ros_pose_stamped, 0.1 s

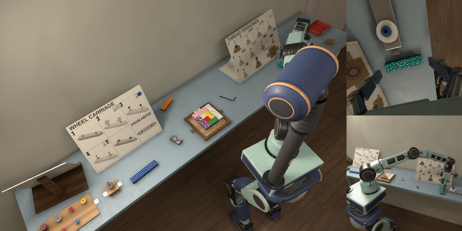R 509 -490 46, -1 0 -100, -98 -21 1, 137. Base. Camera -335 613 1217, 58 -19 -79, -44 -89 -10
pose: {position: {x: 0.5089, y: -0.4897, z: 0.0464}, orientation: {x: 0.779, y: -0.627, z: -0.001, w: 0.003}}
gripper: {position: 0.1366}
base: {forward: 0.0000, left: 0.0000, turn_left: 0.000}

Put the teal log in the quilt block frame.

pose: {position: {x: 0.5092, y: -0.4895, z: 0.0461}, orientation: {x: 0.779, y: -0.627, z: 0.001, w: 0.004}}
base: {forward: -0.0001, left: 0.0000, turn_left: 0.000}
